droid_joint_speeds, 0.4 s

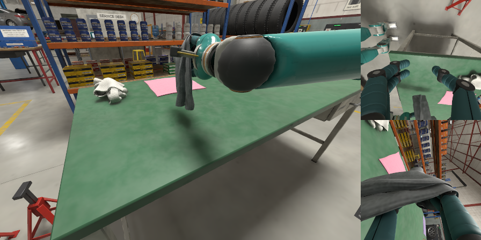R joints 41 63 -54 127 -27 -85 101, 537 -297 1006, 96 -29 -5, 1 -15 99, 0, tips 0 -11 145, 12 4 146, -12 4 146. L joints 107 60 -94 93 -64 67 49, 499 130 999, 0 -25 -97, 100 0 0, 45, tips 0 32 145, 12 -30 146, -12 -31 146. Torso joints 478. Base. Head -32 31. Camera 185 -47 1054, 73 -45 -52, -52 -85 0

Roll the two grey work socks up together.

[0.08, 0.07, -0.21, -0.05, -0.24, -0.04, -0.46, 1.00, 0.000, 0.000, 0.000, 0.000, 0.000, 0.000, 0.000, 0.000, 0.000, 0.00, 0.00, 0.00, 0.00, 0.00, 0.00, 0.00, 0.64, 0.000, 0.000, 0.000, 0.000, 0.000, 0.000, 0.000, 0.000, 0.000, -0.001, 0.000, 0.000, 0.000, 0.00, 0.00]
